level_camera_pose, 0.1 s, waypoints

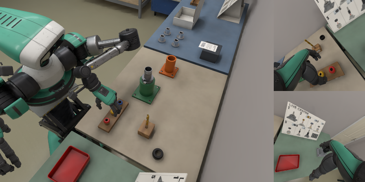R -334 474 190, 0 100 0, 54 0 -84, 96, tips 15 -12 123, 21 106 124, 4 106 125, -13 107 122, -28 104 102. L -125 711 461, -1 100 0, -92 -1 38, 68, tips 15 -5 124, 24 -89 126, 7 -88 125, -10 -40 66, -21 -39 59. Base. Camera 1708, 1 78 63, 100 -1 0
R417619297500600500554500416096t500500500i500500500m500500500r500500500l500500500 L469678365499600500408499538068t500500500i500500500m500500500r500500500l500500500 B500500500

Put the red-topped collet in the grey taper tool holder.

R417618298500600500555500417096 L466685362499600500408499539068t500501500 B499500500
